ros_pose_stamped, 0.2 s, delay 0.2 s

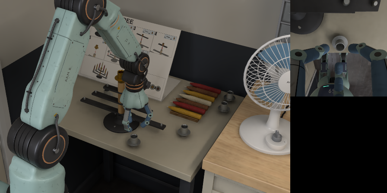R 384 -50 90, 1 0 -100, -51 -86 0, 43, tips 0 -29 147, 26 15 146, -25 15 146. Base. Camera -716 -675 1039, 74 39 -55, 48 -88 2
pose: {position: {x: 0.3835, y: -0.0500, z: 0.0901}, orientation: {x: 0.965, y: -0.262, z: 0.003, w: 0.001}}
gripper: {position: 0.0432}
thumb: {thumb_x: 0.0000, thumb_y: -0.0293, thumb_z: 0.1469}
index: {index_x: 0.0260, index_y: 0.0150, index_z: 0.1465}
middle: {middle_x: -0.0253, middle_y: 0.0150, middle_z: 0.1463}
base: {forward: 0.0000, left: 0.0000, turn_left: 0.000}

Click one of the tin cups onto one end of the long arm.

pose: {position: {x: 0.3777, y: -0.0534, z: 0.0616}, orientation: {x: 0.965, y: -0.262, z: 0.003, w: 0.000}}
gripper: {position: 0.0433}
index: {index_x: 0.0257, index_y: 0.0150, index_z: 0.1464}
middle: {middle_x: -0.0257, middle_y: 0.0156, middle_z: 0.1462}
